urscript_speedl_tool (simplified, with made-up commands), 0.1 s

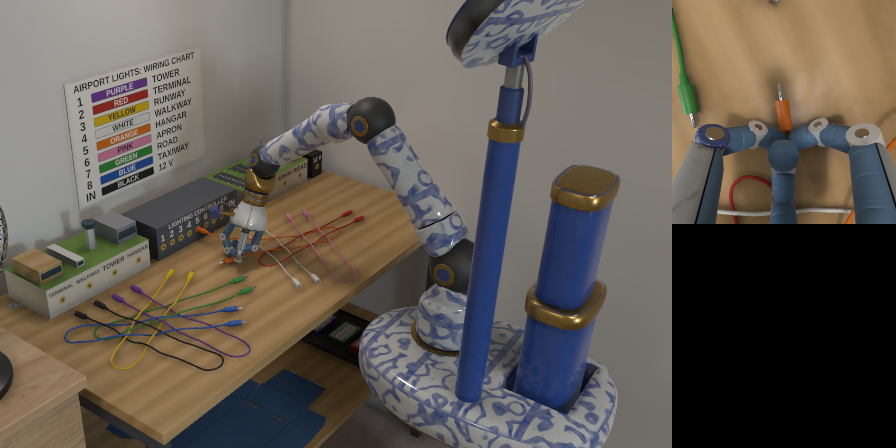R -198 960 1628, -24 95 -21, 0 21 98, 10, tips 0 -6 131, 10 8 131, 18 -10 95. Base. Camera 960, 2 46 89, 100 -4 0

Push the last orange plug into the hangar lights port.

speedl(in_tool([0.024, -0.021, -0.063, -0.06, 0.05, 0.25]), a=5)
rq_move(255)
set_thumb([0.000, 0.000, 0.000])
set_index([0.000, 0.000, 0.000])
set_middle([0.000, 0.000, 0.000])
set_base([0.000, 0.000, 0.00])
